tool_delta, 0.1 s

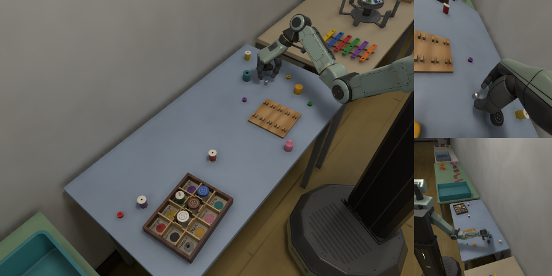R 241 975 1169, 0 100 0, -98 0 -20, 21, tips 20 28 149, 20 84 150, 8 52 90, -13 48 80. Base. Camera 1025, -3 77 64, 100 4 0

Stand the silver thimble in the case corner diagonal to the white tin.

R501501505500500500497t499503500i500497500m500500500r500500500 B500500500
